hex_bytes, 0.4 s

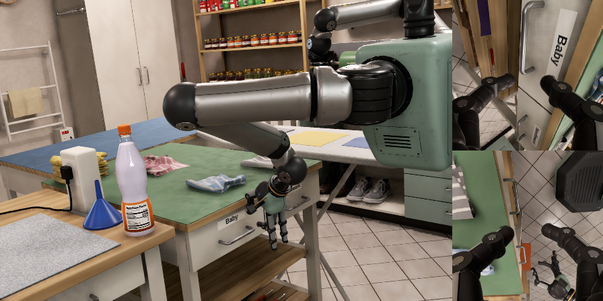R 271 302 1565, -8 99 -7, 73 1 -68, 30, tips 0 -24 145, 23 103 129, 0 23 147, -23 102 129. L 30 515 1284, -41 71 57, -53 -69 49, 27, tips 0 23 145, 23 -101 130, 0 -21 146, -23 -101 131. Base. Camera 1347, -2 24 97, 99 10 0

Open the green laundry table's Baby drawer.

7FB8047FE8078027FFC2580080080080080080080080080080080080082077B9177567AE7F7C8D800800800800800800800800800800800800800800800
